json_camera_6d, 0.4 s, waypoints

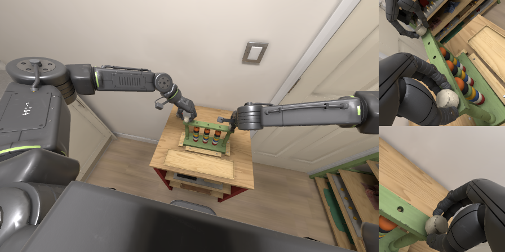R 190 2 563, -1 59 81, 30 -77 56, 21, tips 12 22 104, 20 55 105, 5 56 105, -8 35 47, -18 35 43. L -12 -34 590, -1 58 82, -99 -14 8, 21, tips 14 -22 104, 20 -55 105, 5 -56 105, -8 -36 47, -18 -35 43. Base. Head 12 54. Camera 1467, 0 -58 -81
{"right": {"position": [0.190, 0.002, 0.563], "rotation": [-0.953, -0.253, 0.169, 0.304, -0.769, 0.562], "gripper": 0.021, "thumb": [0.012, 0.022, 0.104], "index": [0.020, 0.055, 0.105], "middle": [0.005, 0.056, 0.105], "ring": [-0.008, 0.035, 0.047], "little": [-0.018, 0.035, 0.043]}, "left": {"position": [-0.012, -0.034, 0.590], "rotation": [-0.165, 0.803, -0.573, -0.986, -0.142, 0.084], "gripper": 0.021, "thumb": [0.014, -0.022, 0.104], "index": [0.020, -0.055, 0.105], "middle": [0.005, -0.056, 0.105], "ring": [-0.008, -0.036, 0.047], "little": [-0.018, -0.035, 0.043]}, "base": [0.000, 0.000, 0.000], "head": [0.210, 0.944]}

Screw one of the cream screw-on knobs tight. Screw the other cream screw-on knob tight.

{"right": {"position": [0.190, 0.001, 0.564], "rotation": [-0.339, -0.763, 0.551, 0.941, -0.277, 0.195], "gripper": 0.006, "thumb": [0.017, 0.037, 0.100], "index": [0.019, 0.050, 0.104], "middle": [0.004, 0.050, 0.102], "ring": [-0.009, 0.036, 0.047], "little": [-0.018, 0.035, 0.043]}, "left": {"position": [-0.011, -0.033, 0.589], "rotation": [-0.890, 0.369, -0.269, -0.456, -0.721, 0.521], "gripper": 0.006, "thumb": [0.014, -0.036, 0.100], "index": [0.019, -0.048, 0.103], "middle": [0.006, -0.052, 0.103], "ring": [-0.008, -0.035, 0.047], "little": [-0.018, -0.035, 0.043]}, "base": [0.000, 0.000, 0.000], "head": [0.209, 0.944]}
